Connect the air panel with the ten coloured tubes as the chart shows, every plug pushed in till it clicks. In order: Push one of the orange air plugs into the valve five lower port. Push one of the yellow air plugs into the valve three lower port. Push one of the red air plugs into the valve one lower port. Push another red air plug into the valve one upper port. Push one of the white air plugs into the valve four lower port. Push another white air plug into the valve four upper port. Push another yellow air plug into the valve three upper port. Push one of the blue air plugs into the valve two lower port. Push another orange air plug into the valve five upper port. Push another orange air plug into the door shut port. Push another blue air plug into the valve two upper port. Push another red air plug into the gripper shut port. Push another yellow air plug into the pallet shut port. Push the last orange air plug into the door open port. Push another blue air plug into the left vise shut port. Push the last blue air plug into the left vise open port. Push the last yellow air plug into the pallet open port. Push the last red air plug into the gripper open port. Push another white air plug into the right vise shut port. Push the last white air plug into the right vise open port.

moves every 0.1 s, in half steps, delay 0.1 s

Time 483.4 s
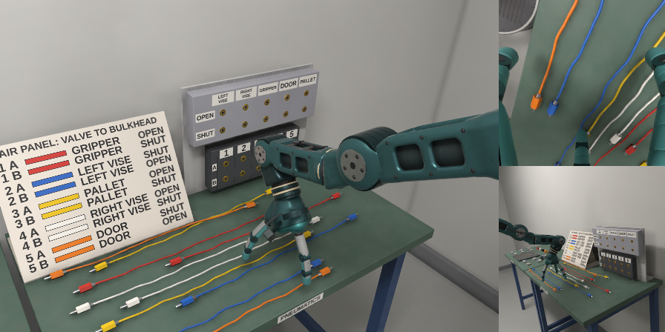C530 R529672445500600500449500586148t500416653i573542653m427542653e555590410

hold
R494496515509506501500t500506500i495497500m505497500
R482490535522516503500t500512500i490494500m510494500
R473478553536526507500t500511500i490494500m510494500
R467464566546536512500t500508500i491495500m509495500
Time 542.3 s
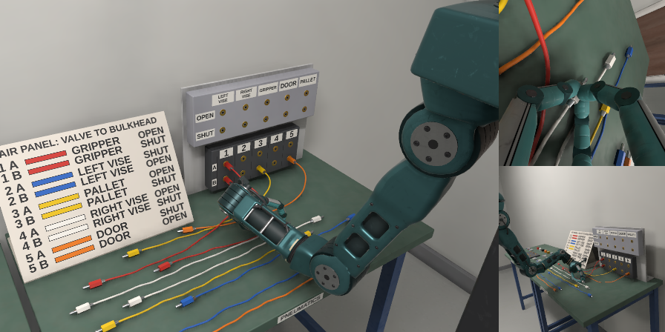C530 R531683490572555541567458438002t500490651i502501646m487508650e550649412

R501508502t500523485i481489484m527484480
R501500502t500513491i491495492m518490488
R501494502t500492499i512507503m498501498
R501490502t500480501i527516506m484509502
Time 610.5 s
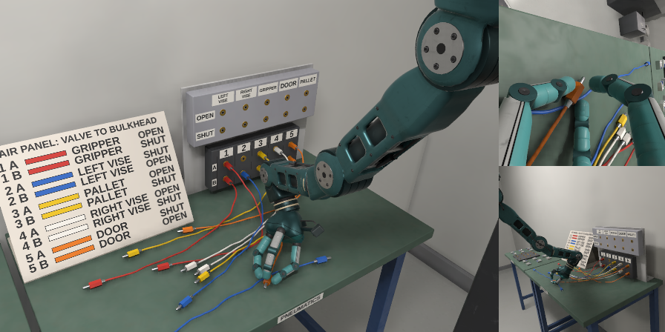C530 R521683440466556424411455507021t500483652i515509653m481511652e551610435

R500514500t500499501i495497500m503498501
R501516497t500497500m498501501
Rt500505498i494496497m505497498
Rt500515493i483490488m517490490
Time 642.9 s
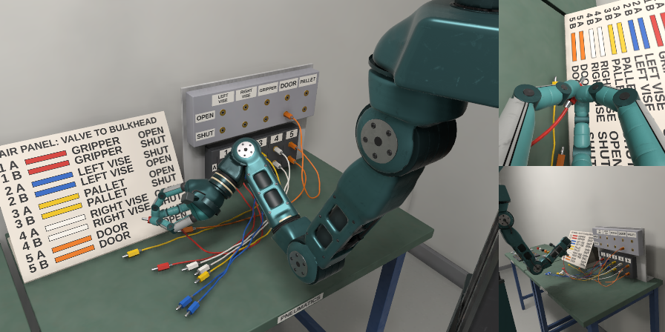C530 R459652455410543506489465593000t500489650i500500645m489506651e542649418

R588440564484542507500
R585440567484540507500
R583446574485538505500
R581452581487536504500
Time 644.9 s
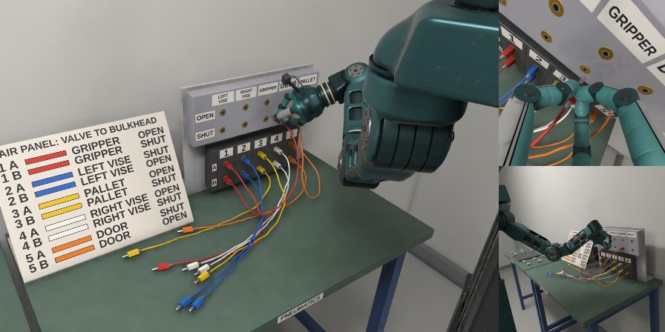C530 R529630540443559558568494573000t500489650i500500645m489506651e566622460

R492510509
R497502503t500515492i489494492m521487484
Rt500513493i492495493m519488486
Rm519488486
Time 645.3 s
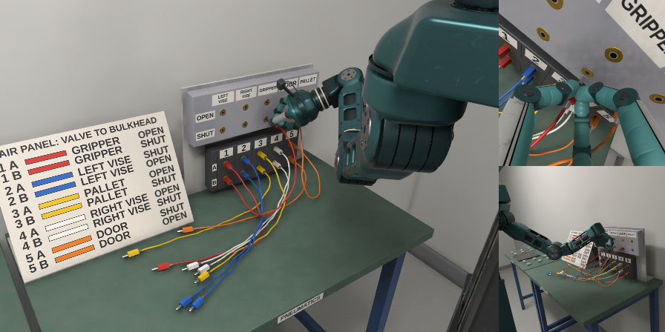C530 R527633543444559557568493573000t500489650i500500645m489506651e565621461

Rm519488486
hold
hold
R497498503497502497500t500511495i494497496m516490489
R496498508t500507497i499499499m511492492
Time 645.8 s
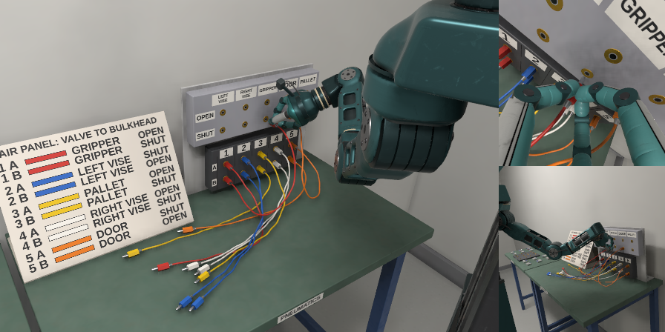C530 R526633543444560557568493573000t500488650i500500645m489506651e565621461

R494496508497502497500m511492492
R494498506497502499500m512492493
R492500509t500509496i497498498m513492492
R491500511
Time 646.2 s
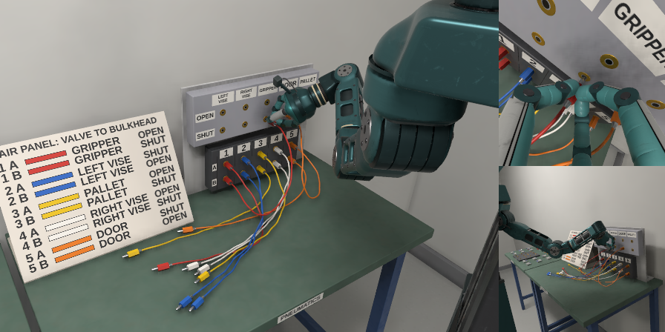C530 R525633544446562557569494572001t500488651i501500646m489507651e564619462

hold
Rt500510495i495497497m514491490
Rt500513494i492496495m518489488
Rt500510495i495497497m514490490
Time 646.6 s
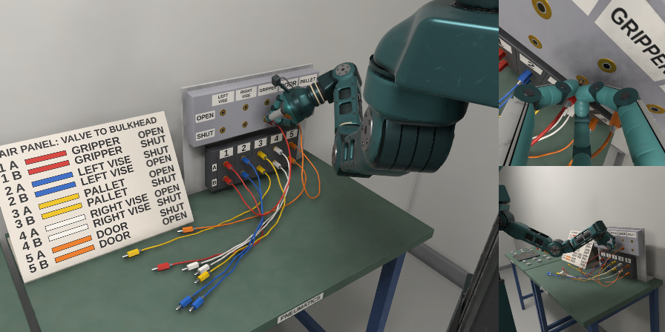C530 R525633545446562557569494572000t500488651i500500646m489507651e563617463

R497500503t500514493i491495494m519488487
R496502506t500517490i488493490m523486483
R493502511t500519489i485492488m525484480
R490502514t500522487i483490485m528483477
R489502512t500523486i482490483m529482475
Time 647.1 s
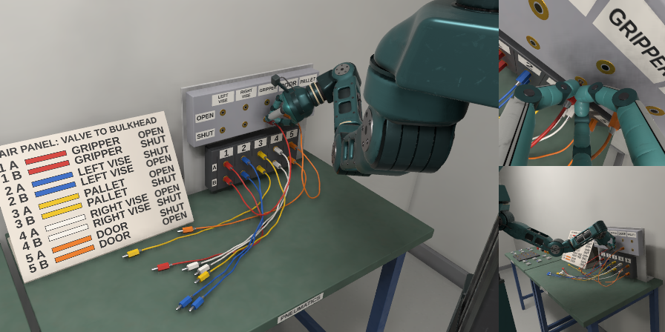C530 R524633546446562557569494572000t500489651i500500646m489507651e563617464

R487500513t500523485m529483477
R486502515
R485502518
R483502520
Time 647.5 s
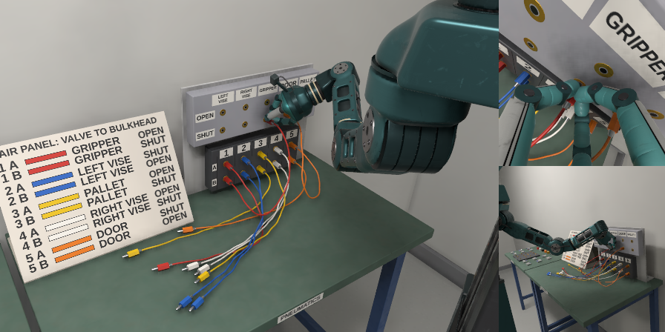C530 R524633547446563556569494572000t500489651i499499645m489506651e563615465

R483504520
R483504520
hold
hold
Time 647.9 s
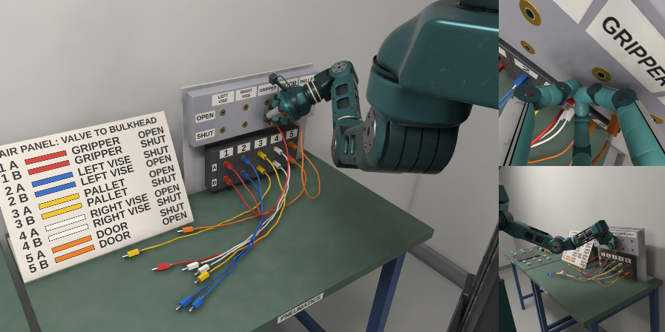C530 R523633548446563556569494572001t500488651i498499644m489506651e562613466

R488504514i484491486m528484477
R494504506t500513491i494497494m519489485
R497504503t500493499i515509504m498501497
R499504498t500479502i530517508m483510501
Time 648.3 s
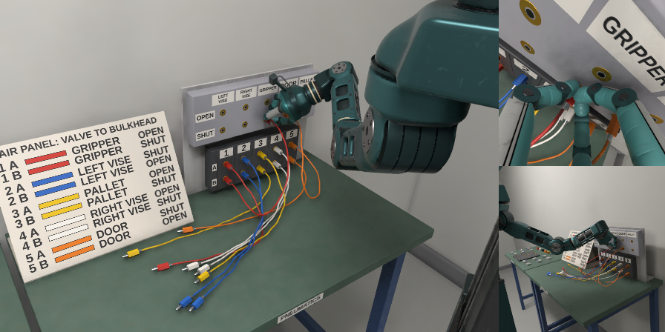C530 R523633548446562557569494572001t500488650i499499644m489506651e562614465

R504502492t500476503i534520509m480512502
R508496487t500482502i537521509m481511503
R517484475501502502500t500494500i535520506m492505501
R525478460501504504500i530517503m498501500
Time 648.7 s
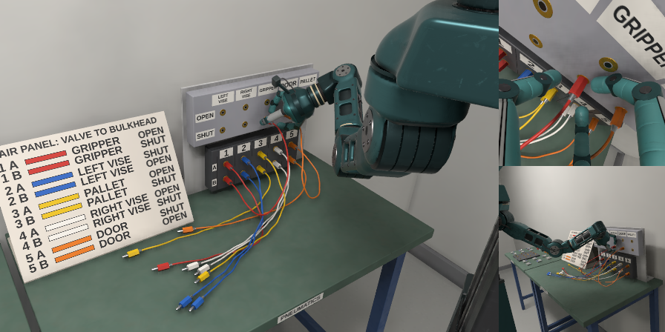C530 R525633544446561557569494572049t500464652i523513650m469518652e563618463

R519476437504500507500t500502500i521512501m501499500
R504480417509492508500i500500501
R475486403514484510500i488493500
R447494397518478511500i485492500
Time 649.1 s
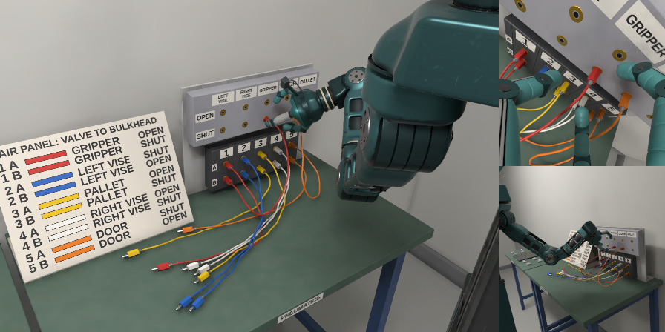C530 R527628531442556559568493573064t500465652i543525653m469518652e566628455

R430500395519474513500
R429502397517474513500
R429500397516472511500i498499500
R431502398516472511500
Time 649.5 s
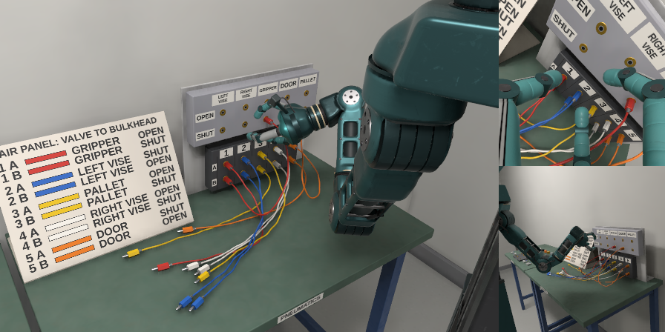C530 R513627510429543555556488582054t500465652i531518653m470518652e562640442

R425508400516470510500
R420520408516468505500
R414532419520466502500
R412546430519466500500
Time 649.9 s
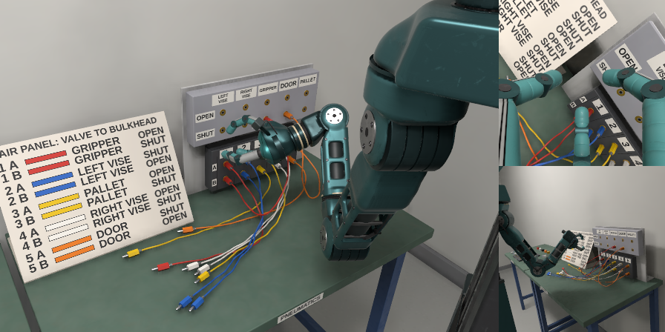C530 R496630490416533543538479590054t500465652i531518653m470518652e556646430

R411556441520464496500
R409562448521462493500
R410564449522462491500i499500500
R409564452522460491500
